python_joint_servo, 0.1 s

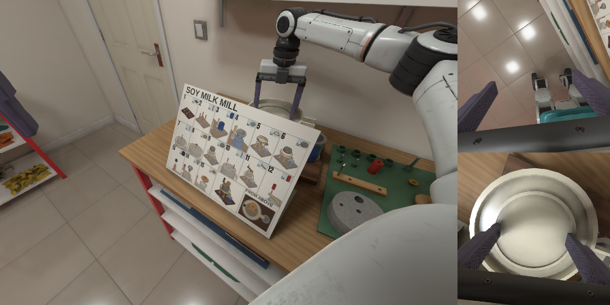R joints 107 53 -105 62 100 -93 50, 544 -456 163, 1 0 -100, -67 -74 -1, 112. L joints 146 27 -116 86 -43 98 -129, 413 147 374, 0 0 -100, 0 -100 0, 128. Torso joints 399. Base. Head -30 43. Camera 139 -40 494, 63 -37 -68, -50 -87 0
right.servo_j([1.868, 0.928, -1.835, 1.079, 1.738, -1.624, 0.870])
right.gripper.move(0.112)
left.servo_j([2.542, 0.467, -2.023, 1.493, -0.746, 1.716, -2.257])
left.gripper.move(0.128)
torso.move(0.399)
base.move(0.000, 0.000, 0.000)
head.move(-0.525, 0.752)

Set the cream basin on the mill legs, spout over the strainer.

right.servo_j([1.867, 0.927, -1.829, 1.076, 1.737, -1.630, 0.870])
right.gripper.move(0.123)
left.servo_j([2.541, 0.465, -2.023, 1.488, -0.745, 1.719, -2.259])
torso.move(0.398)
